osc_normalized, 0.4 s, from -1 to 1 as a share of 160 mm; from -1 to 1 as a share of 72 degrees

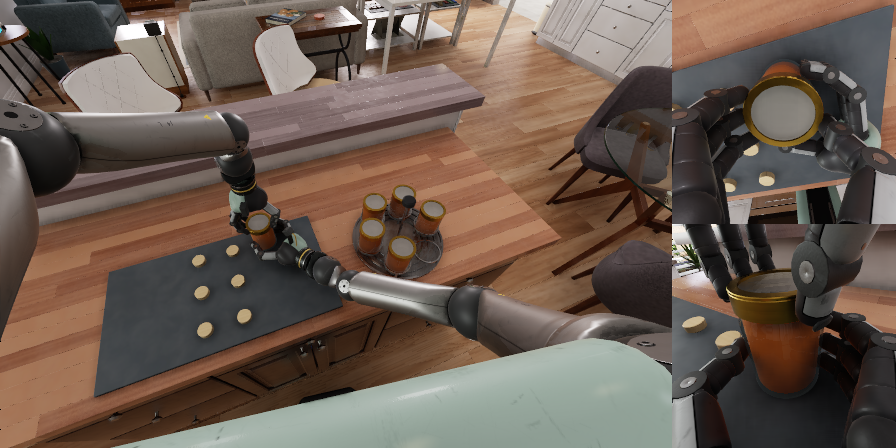R 623 103 53, 71 69 -14, 69 -72 -1, 63, tips 0 -40 145, 23 40 146, 0 40 146, -23 40 146. L 623 110 113, 0 0 -100, -18 -98 0, 64, tips 0 40 145, 23 -40 147, 0 -42 147, -23 -30 146. Base. Camera 128 -14 739, 58 -12 -80, -19 -98 0

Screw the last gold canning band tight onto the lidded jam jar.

[0.000, 0.000, 0.000, 0.000, 0.000, 0.000, 0.23, 0.000, -0.119, 0.043, 0.000, 0.072, 0.018, 0.000, 0.077, 0.017, 0.000, 0.076, 0.016, 0.002, 0.001, 0.001, 0.000, 0.000, -0.014, 0.20, 0.000, 0.074, 0.017, 0.000, -0.057, 0.013, 0.000, -0.050, 0.006, 0.000, -0.007, 0.000, 0.000, 0.000, 0.000]
